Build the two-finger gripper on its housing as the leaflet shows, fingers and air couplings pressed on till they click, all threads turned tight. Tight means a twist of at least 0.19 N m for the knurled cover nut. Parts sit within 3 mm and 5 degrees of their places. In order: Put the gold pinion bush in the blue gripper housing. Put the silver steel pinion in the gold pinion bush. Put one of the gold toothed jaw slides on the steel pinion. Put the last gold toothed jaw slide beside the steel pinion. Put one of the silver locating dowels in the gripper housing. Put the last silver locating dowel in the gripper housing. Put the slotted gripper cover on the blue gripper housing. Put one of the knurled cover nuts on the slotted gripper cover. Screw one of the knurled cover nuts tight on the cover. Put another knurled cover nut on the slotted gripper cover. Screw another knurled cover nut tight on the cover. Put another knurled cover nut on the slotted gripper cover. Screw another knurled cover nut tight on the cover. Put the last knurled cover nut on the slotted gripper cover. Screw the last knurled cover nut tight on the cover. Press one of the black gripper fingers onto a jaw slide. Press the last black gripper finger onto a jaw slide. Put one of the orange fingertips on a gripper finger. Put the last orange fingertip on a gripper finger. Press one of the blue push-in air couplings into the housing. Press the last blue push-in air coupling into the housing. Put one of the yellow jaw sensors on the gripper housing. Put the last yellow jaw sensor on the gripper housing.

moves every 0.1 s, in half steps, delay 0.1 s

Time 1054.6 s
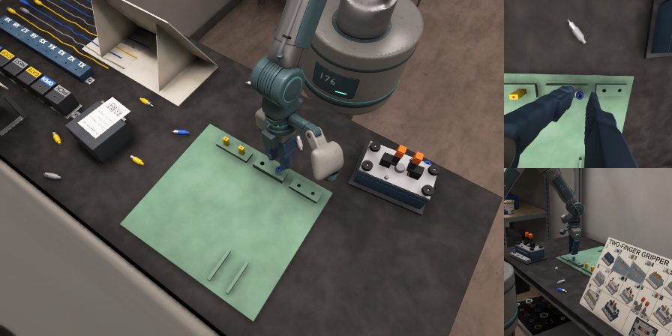C560 R517686360511599488566484427024e546551422

hold
hold
hold
hold
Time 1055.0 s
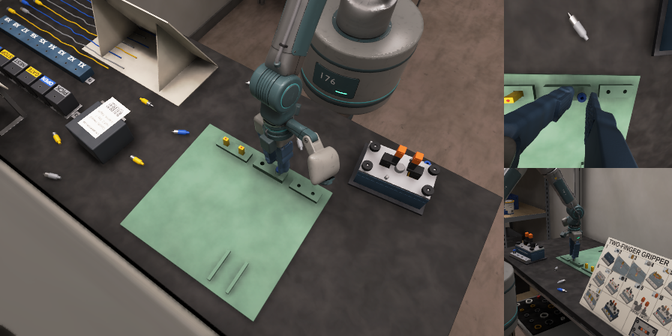C560 R516689360510599487566484426024e544553420

R502500501
R503500500
R503500500
hold
hold
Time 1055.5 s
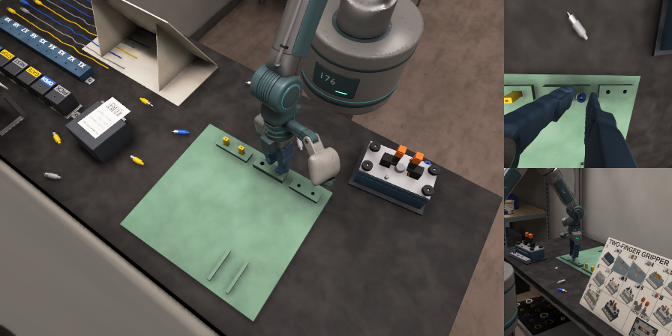C560 R516689360510599487566484426024e544553420

hold
R503504500
R504512498500500503500
R504522498
R504528501
